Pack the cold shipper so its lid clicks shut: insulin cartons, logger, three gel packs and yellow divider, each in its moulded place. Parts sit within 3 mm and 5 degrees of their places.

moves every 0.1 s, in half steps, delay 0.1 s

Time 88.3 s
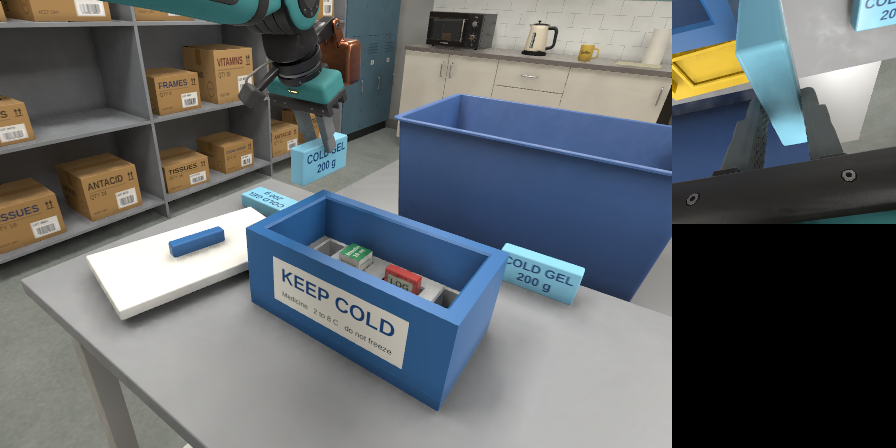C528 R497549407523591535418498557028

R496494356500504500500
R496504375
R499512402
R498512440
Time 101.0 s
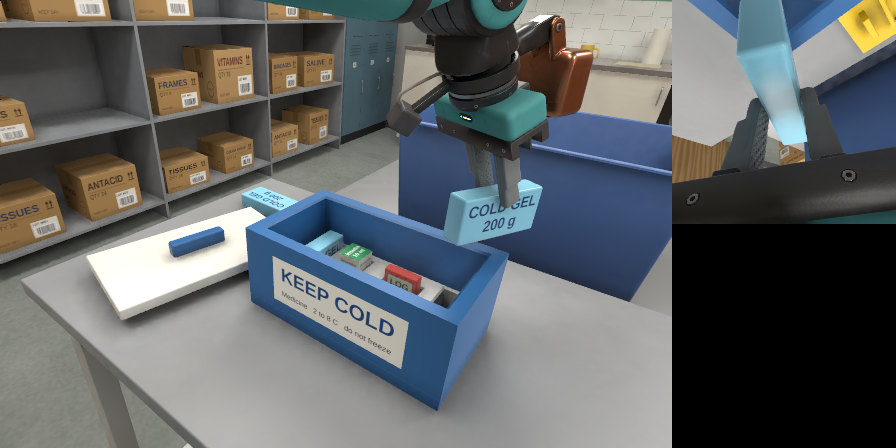C528 R549547358537591520450501587028

R443502462500448500500
R444506465498450499500
R454512471498456499500
R466514478500466500500
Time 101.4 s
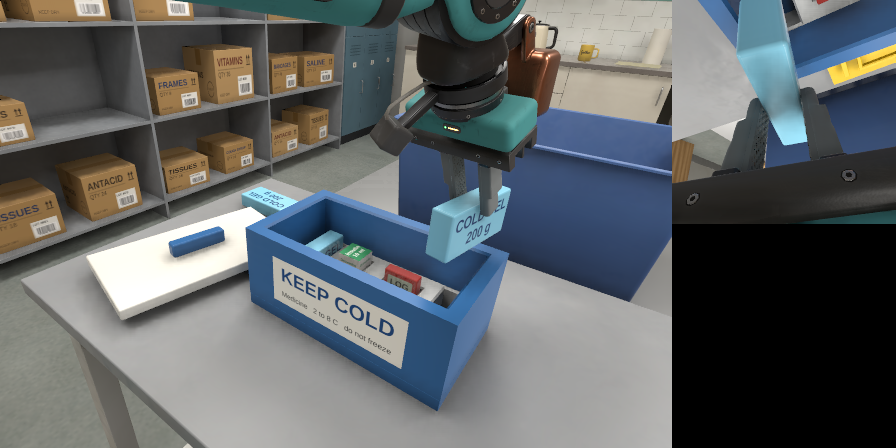C528 R540547353530591529428501569028

R481512488500478500500
hold
hold
hold
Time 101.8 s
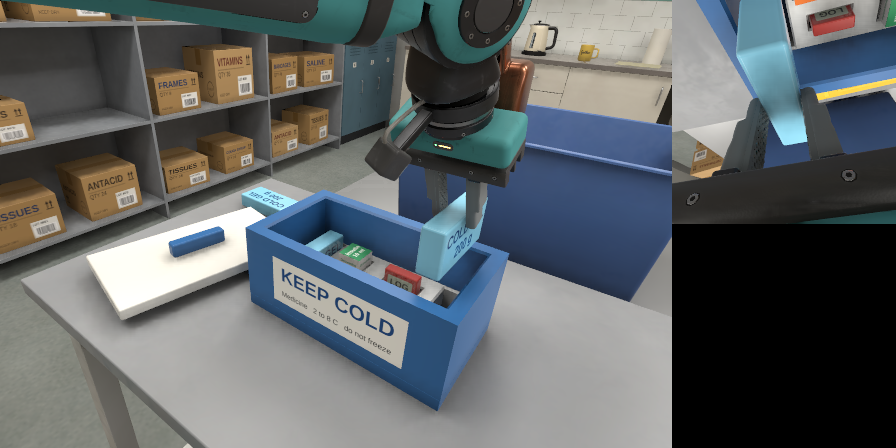C528 R537550351526591532420502560028

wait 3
R498498497
hold
hold
R498522497
R498550497
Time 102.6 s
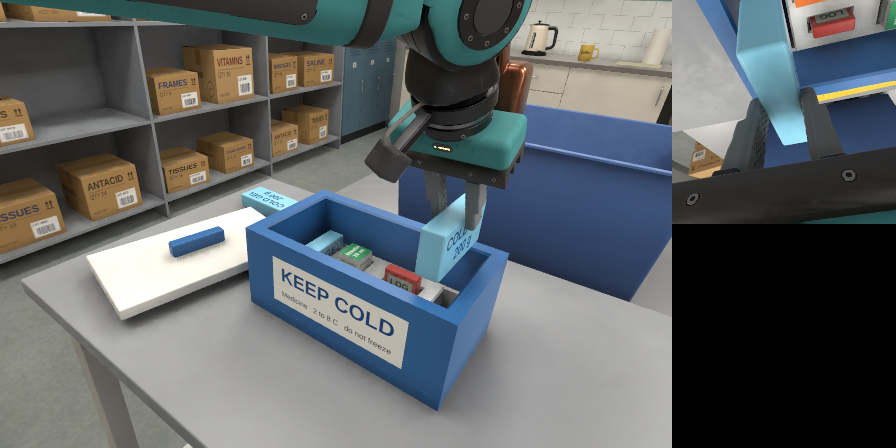C528 R537550350526591532420502560028

R498584497
R499600498
R499594498
R499576498
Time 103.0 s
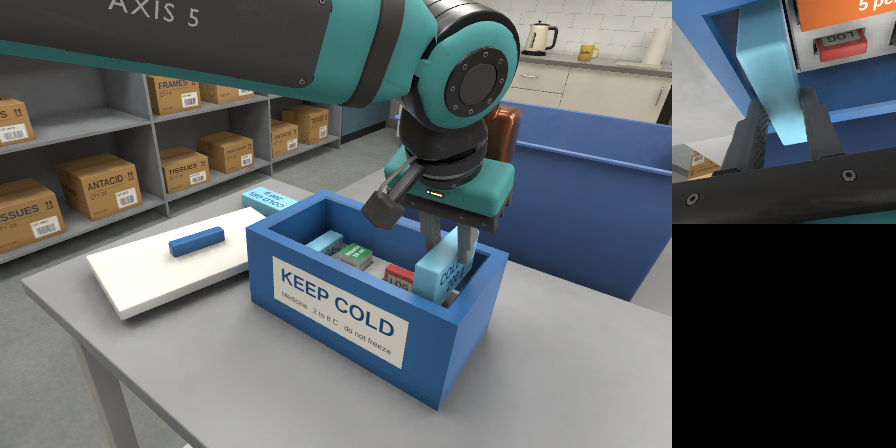C528 R537565350526591532420502560028

R498554497
R496542498
R496542498
R497546500
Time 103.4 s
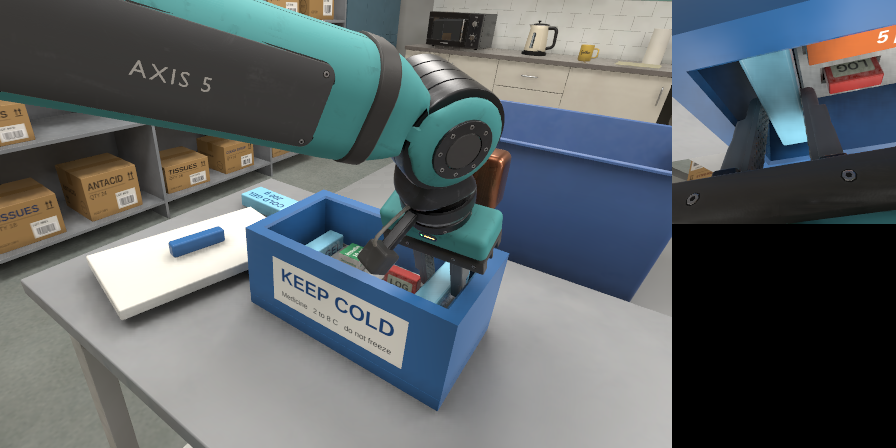C528 R537574350526591532420502560028

R499548498
R499540498
R499526498
hold
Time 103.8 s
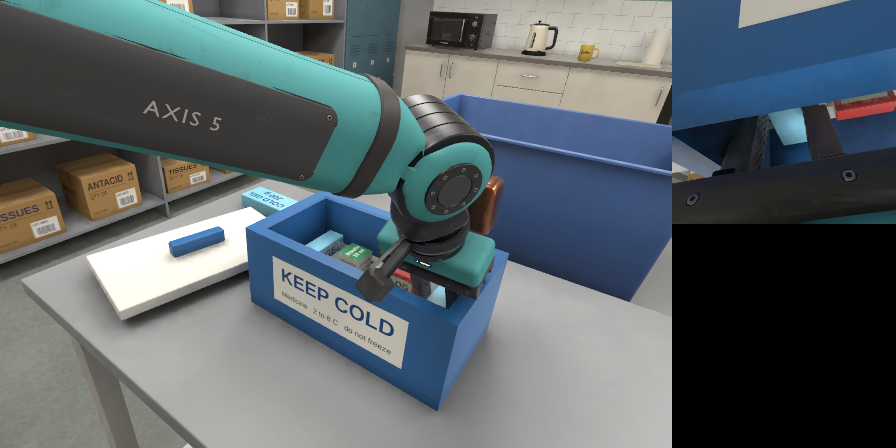C528 R537581350526591532420502560028

hold
hold
R499500498500498500510
R499500498500498500503
R499484498
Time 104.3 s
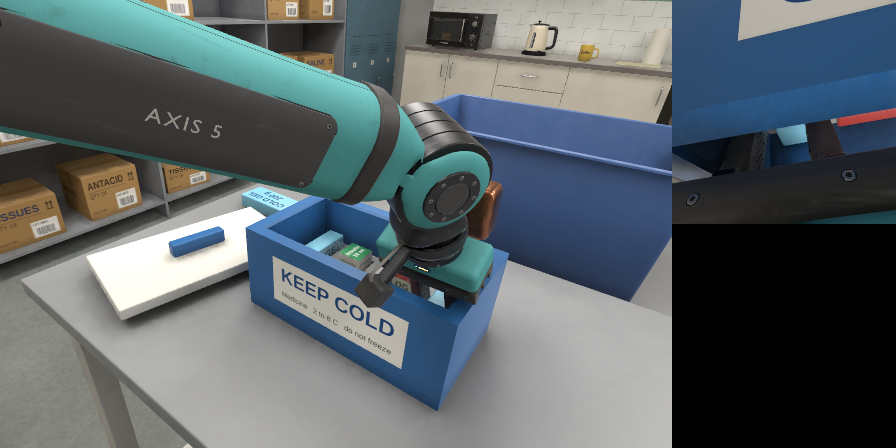C528 R536581350526591533419502559032

R500456500500500500500
R500416500
R499382498
R505372514498500501495
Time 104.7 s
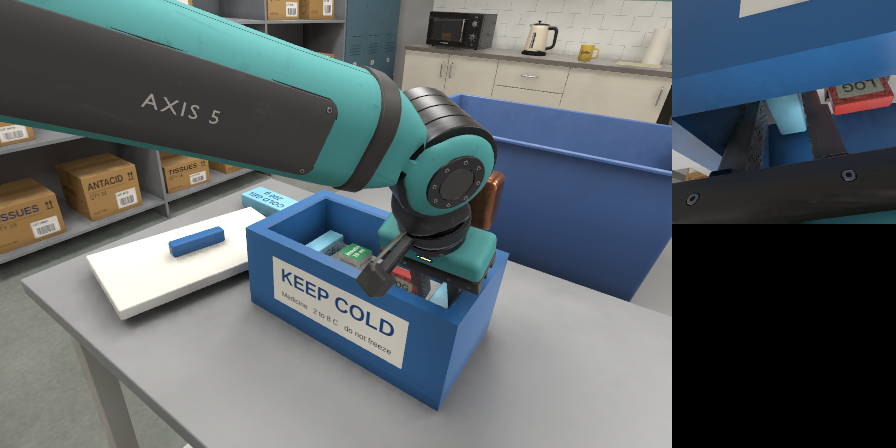C528 R537574350526591533419502559031

R515382541494498505500
R527420577489498508500
R539466608485496511500
R545510623487496512500
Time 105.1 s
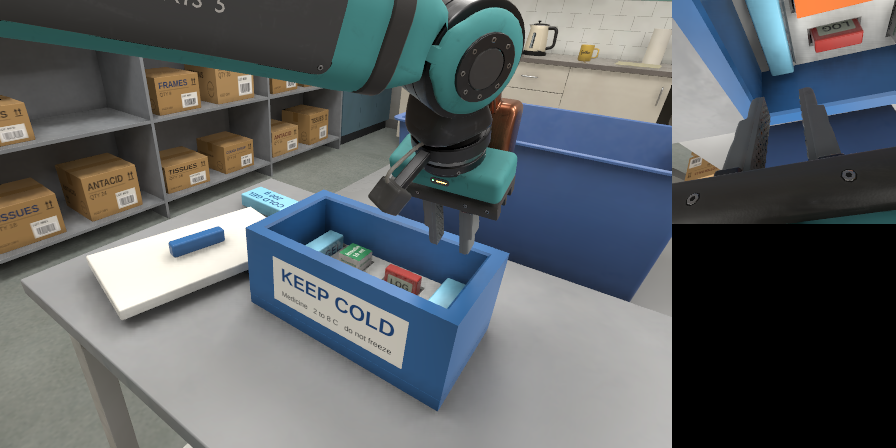C528 R539557357523593529419502559026

R548538628487496512500
R545556625486496512500
R543566621486498512500
R540576618486498512500
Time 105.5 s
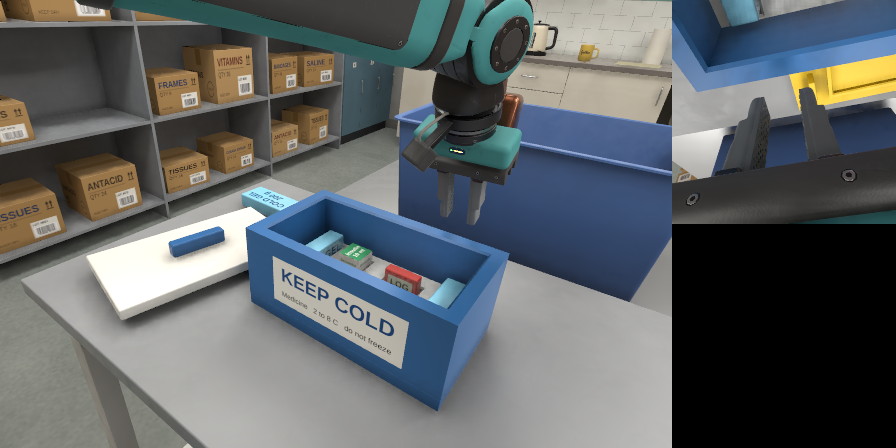C528 R547563378516596522418501557026

R541584613486498512500
R535584600488496511500
R528576580488496508500
R517556554
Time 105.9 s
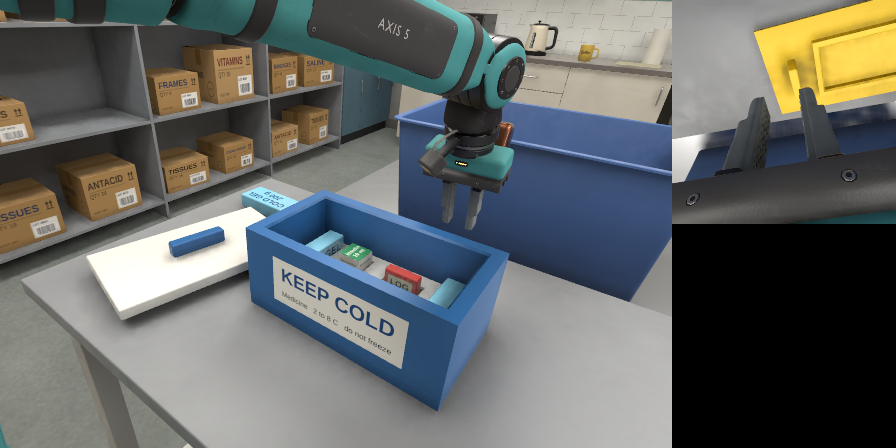C528 R554576396509599514417500556026

R509530528497498502500
hold
hold
hold
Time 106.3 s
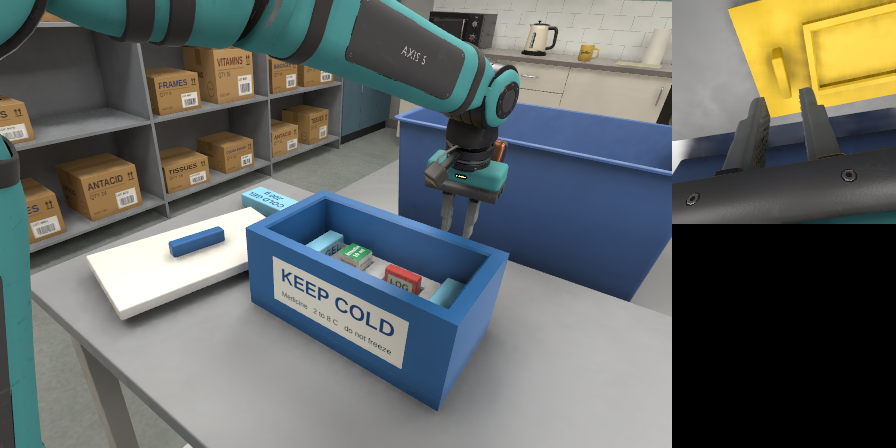C528 R555582401508599512416500555026

R498516501
R498536501
R498556501
R500562500500502500500
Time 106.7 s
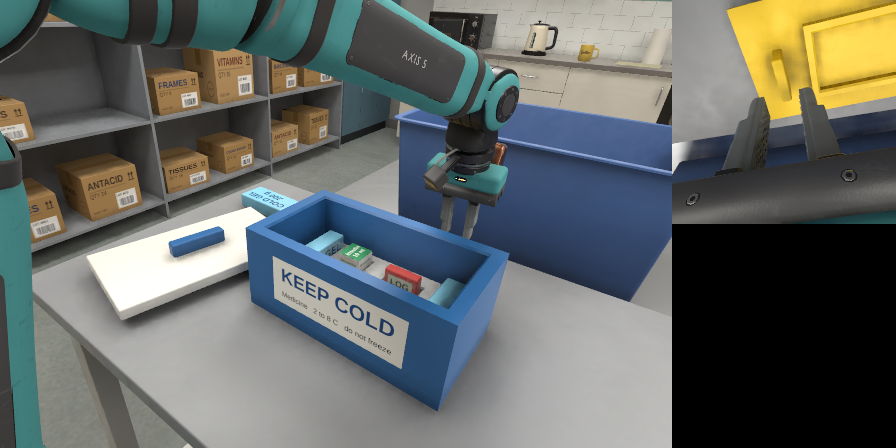C528 R555585401508599512416500555026

R499556498
R499546498
R499528498
R497514499
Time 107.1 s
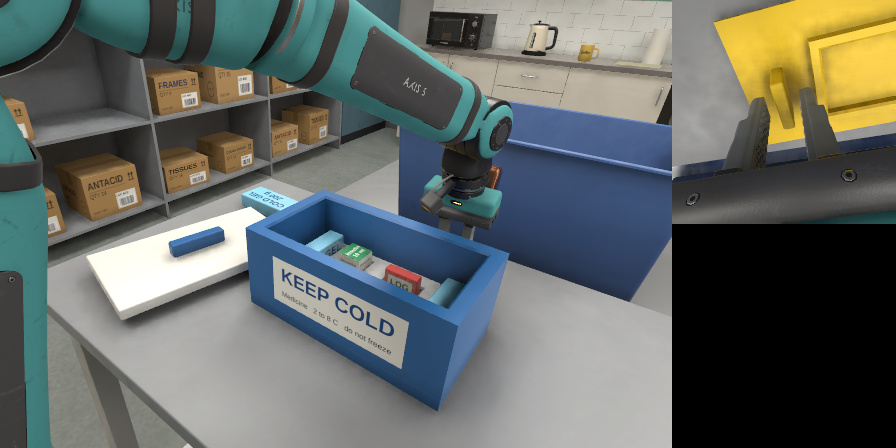C528 R556594401508599512417500555026

hold
R497500499500500500474
hold
hold
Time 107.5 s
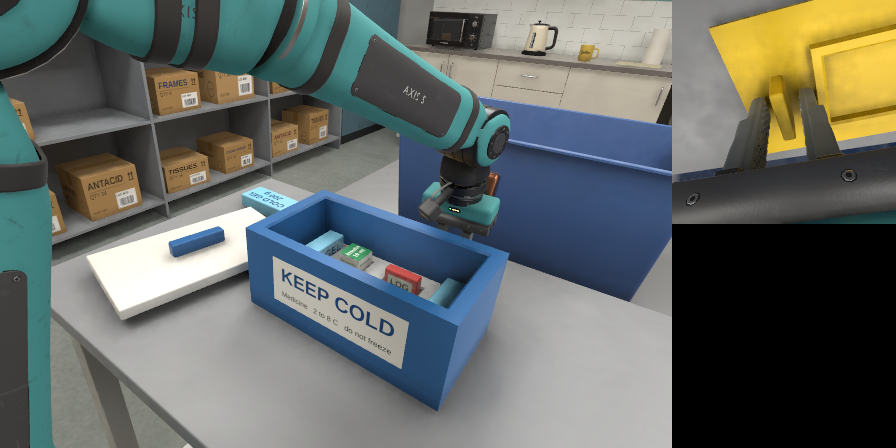C528 R555596401508599512417500555010

hold
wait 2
R499470498
R499440498
R497398495
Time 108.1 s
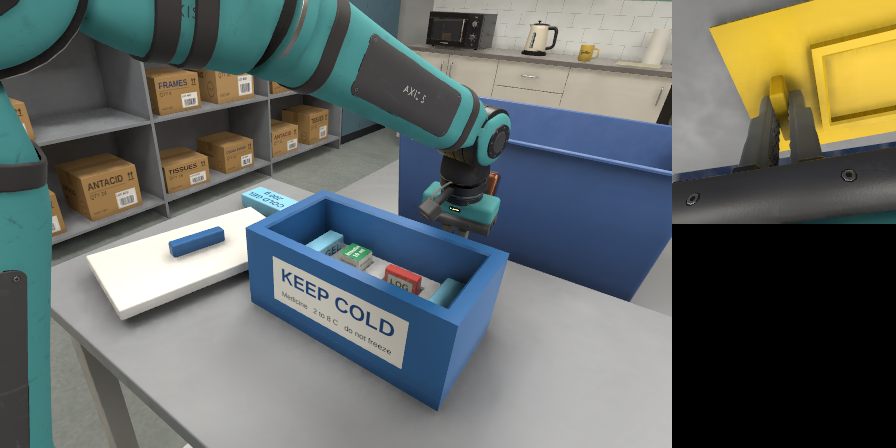C528 R556593401508599512417500555010

R494374487500502500500
R490360478
R486358464500504500500
R477368443
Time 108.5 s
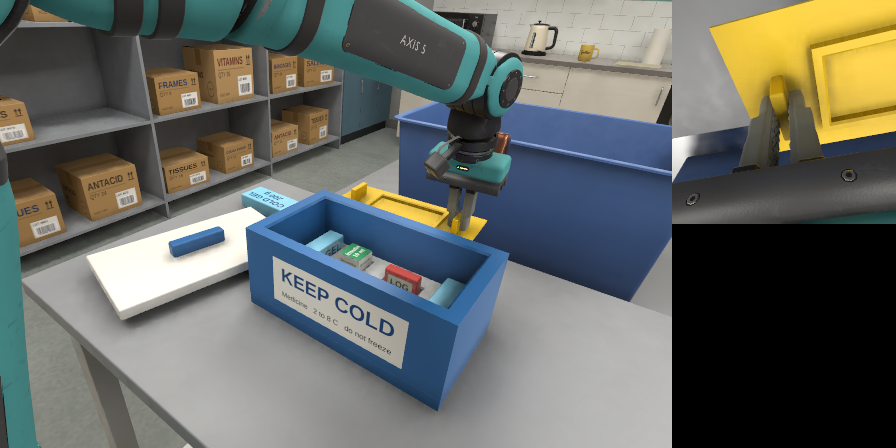C528 R555573398508599511417500556010

R467382423
R458410400500502500500
R451438383500504500500
R447470371
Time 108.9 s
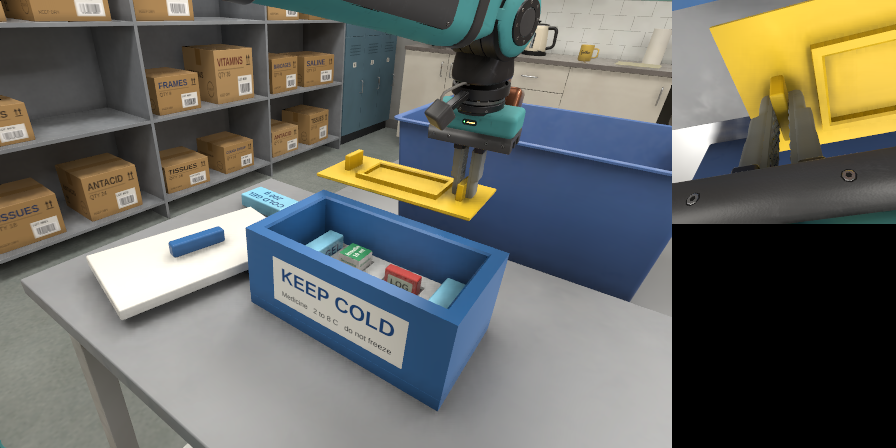C528 R549557384508599512418500557010

R444492368
R445510367501504502500
R446520369
R453518386
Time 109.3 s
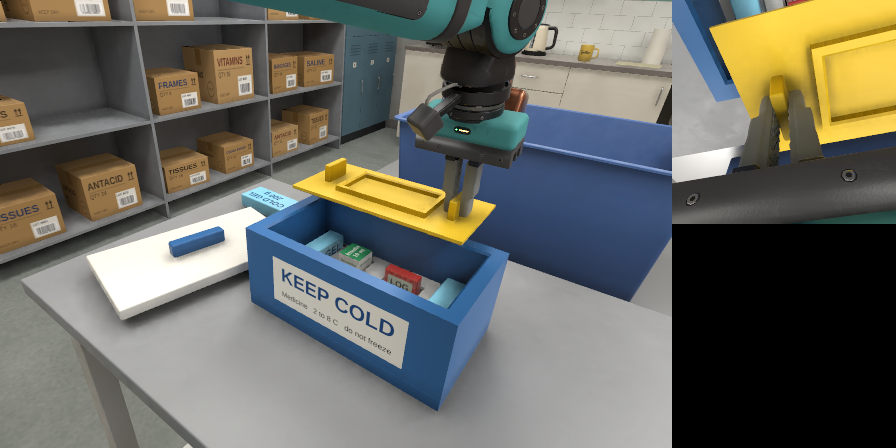C528 R541557363508599512419500559010

R461514409498502501500
R474506445
hold
hold
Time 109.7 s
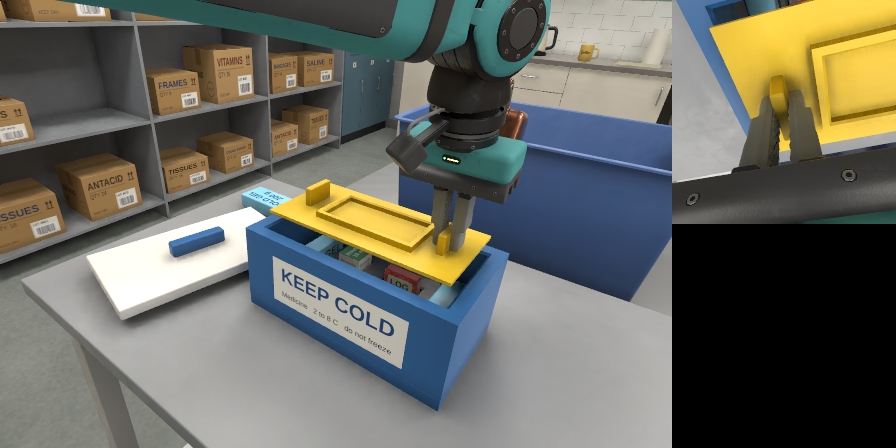C528 R536559351508599511420500559010

hold
hold
R499510498
R499522498
R499532498
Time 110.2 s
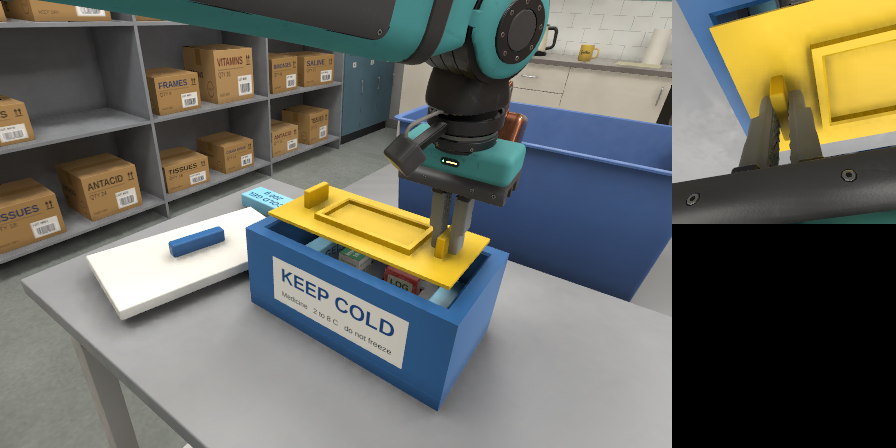C528 R536561351508599511420500560010

R497532500
R497536500
R497542500
R499548498
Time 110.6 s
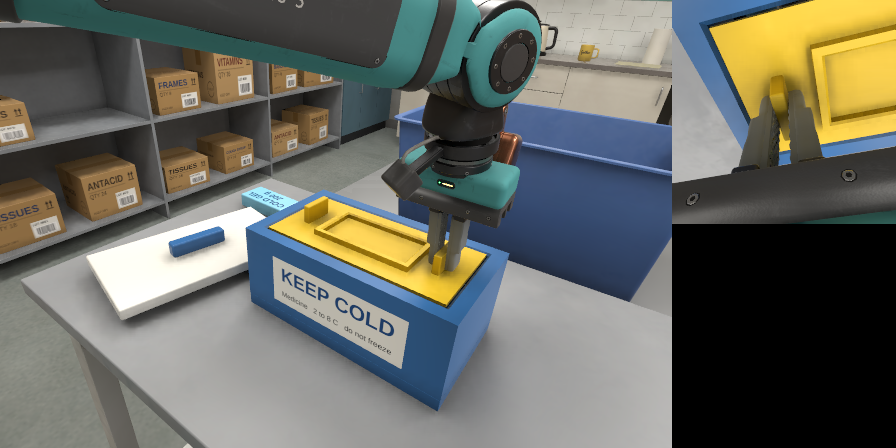C528 R536567351508599511420500560010

R499550498
R497546500
R497536500503500500500
R497524500
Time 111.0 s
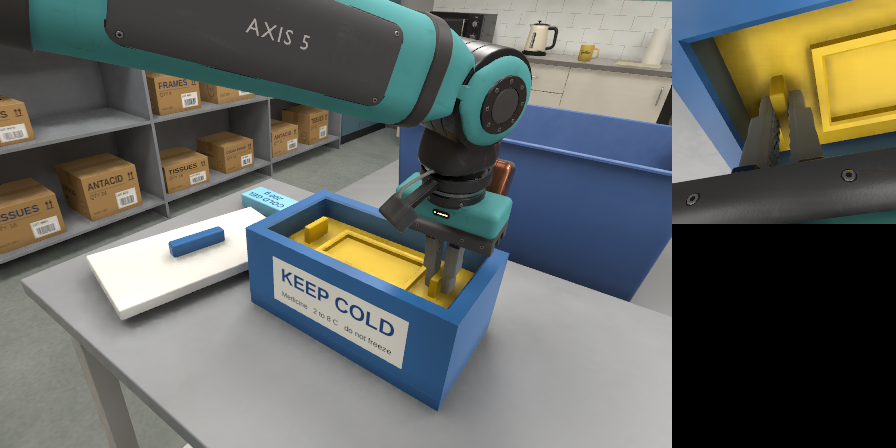C528 R536575351508599511420500560010

hold
hold
hold
R497498500500500500511
hold
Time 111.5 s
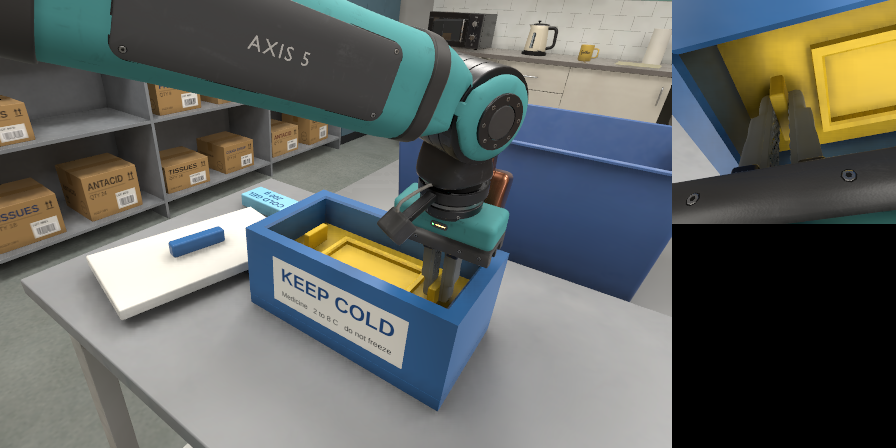C528 R536576351508599512420499560010

hold
R499498498
R499494498
R499470498
R498438501
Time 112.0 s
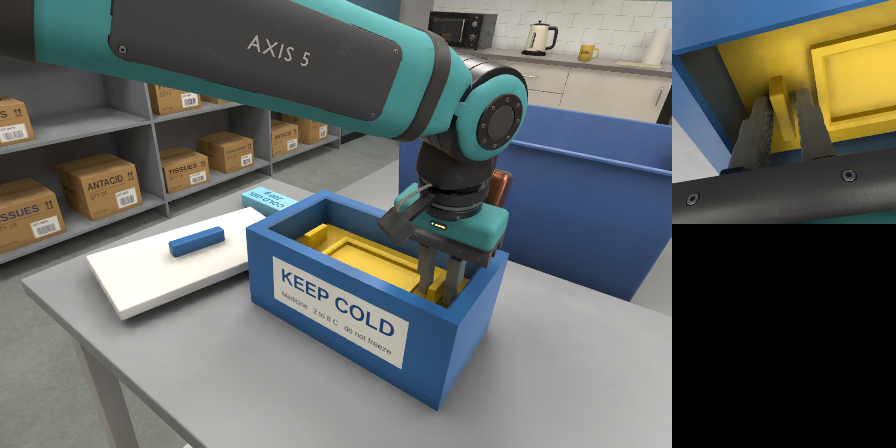C528 R536576351508599512420499560021

R495400506502492499500
R488380517503484498540
R470390544506470495540
R450414576510460493540
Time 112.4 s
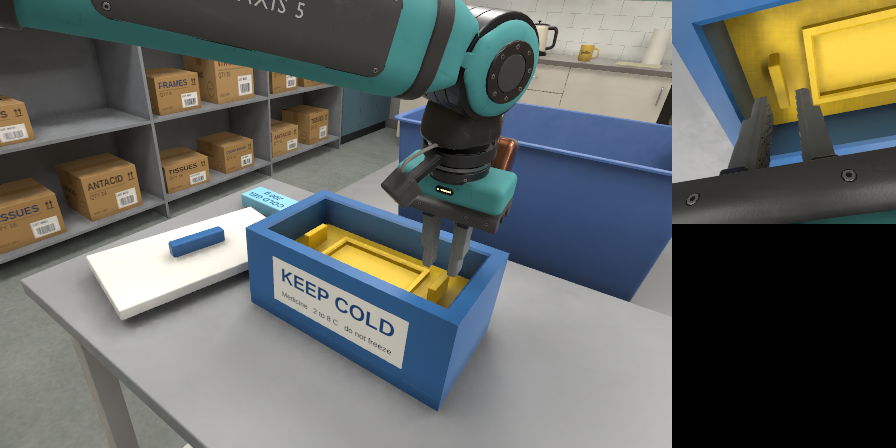C528 R535561352508599513417499556039

R433448602513452494523
R423474616515450494500
R419494620515450495500
R419506622516450496500
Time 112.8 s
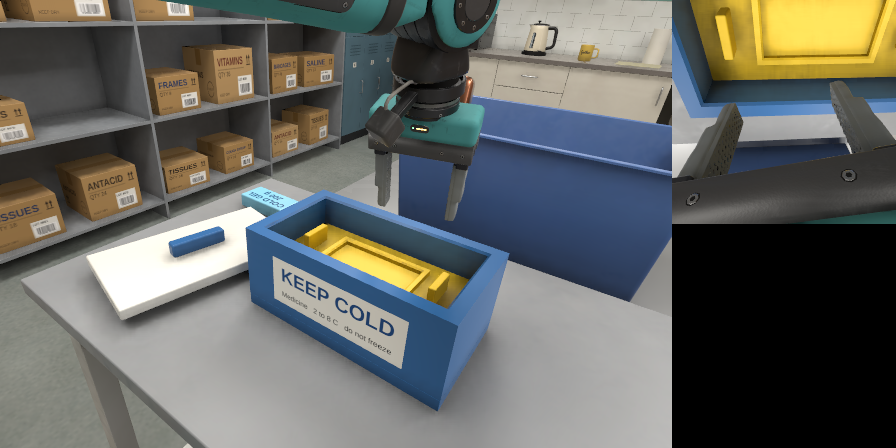C528 R525553368507597521406500533072

R417516622516450497500
R416522621516450500500
R416528621516450501500
R417532618516450502500
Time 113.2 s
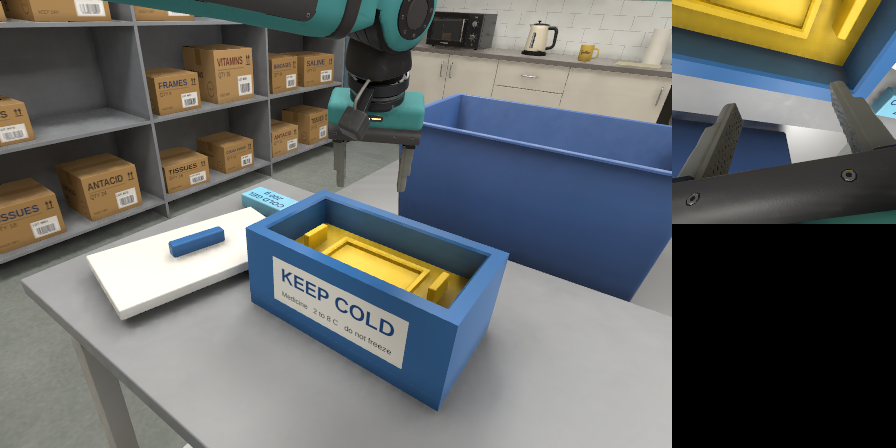C528 R512555388502595530400500506072

R417536618516448502500
R417538616516448503500
R416540617518448504500
R417542614517450505500
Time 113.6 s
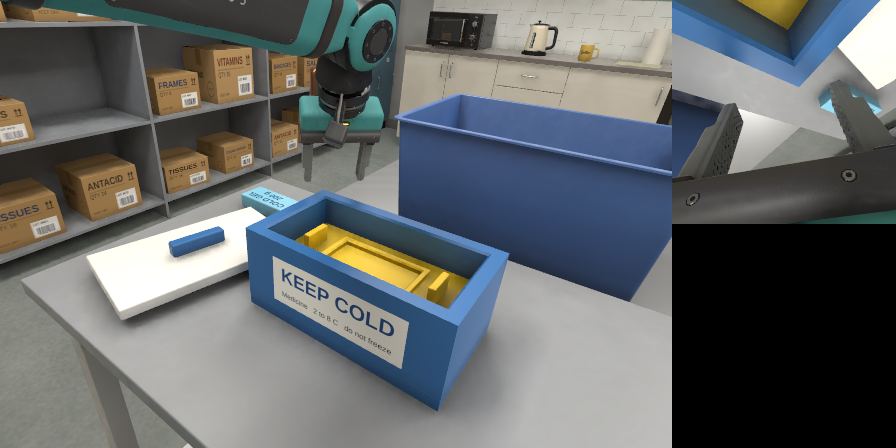C528 R499561406492593536403500477072

R417544614517450507500
R419548612514450507500
R420550612514450508500
R420554609513450509500
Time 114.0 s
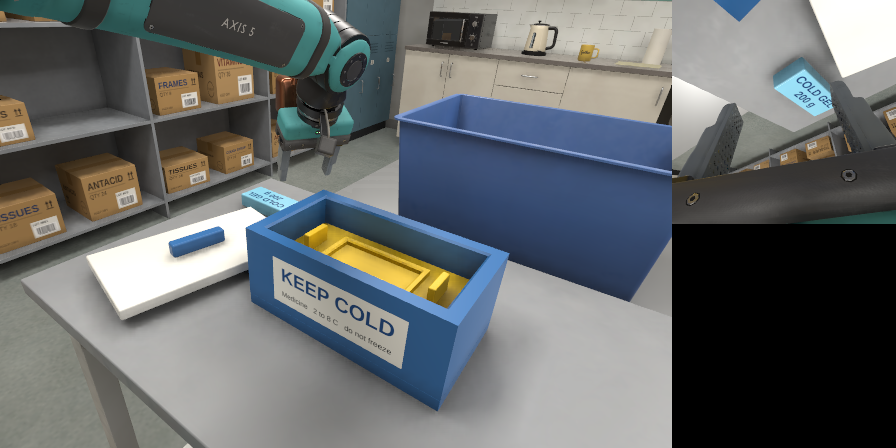C528 R486568425478589540413500452072

R419556608513450510500
R421556603512450511500
R431552588510456510500
R446544570507466510500
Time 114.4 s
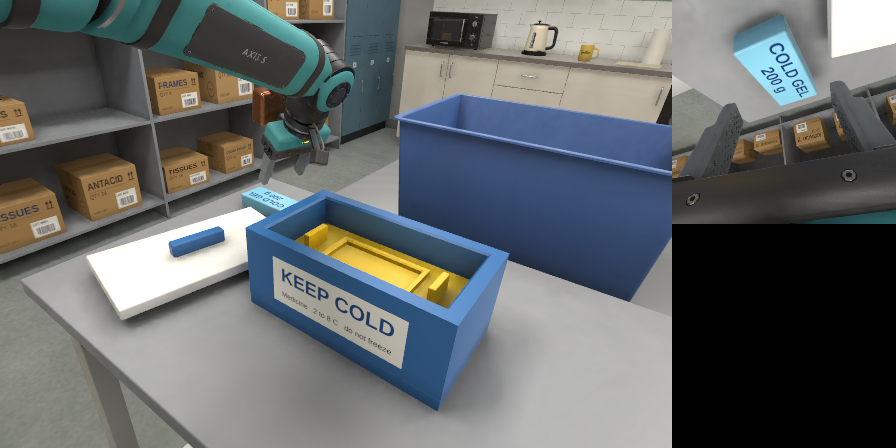C528 R474577442464585537429500429072

R466528543507478507500
hold
hold
hold
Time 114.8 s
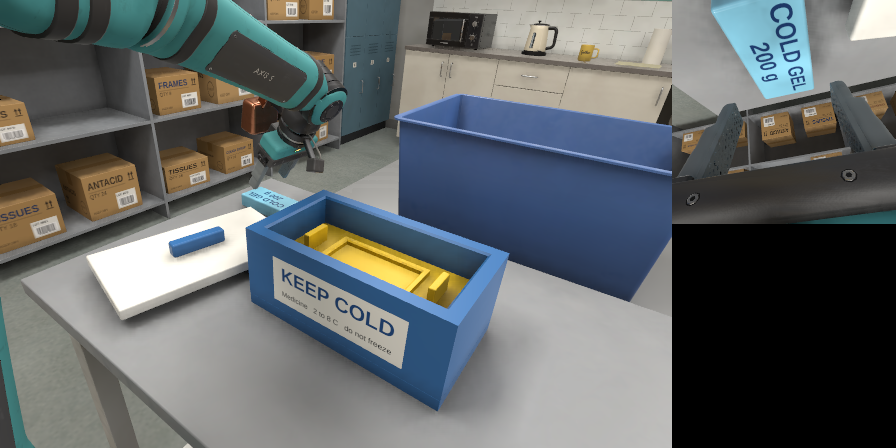C528 R468582449456583535439501421072

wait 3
R500498497
hold
hold
R500514497
R500532497497500500500
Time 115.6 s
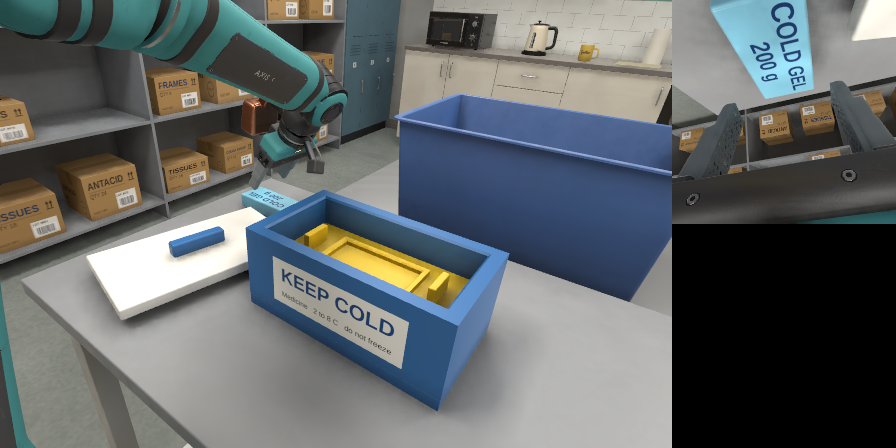C528 R468582449456583535439501421072

R500550497
R502556499
R500552497
R500542497
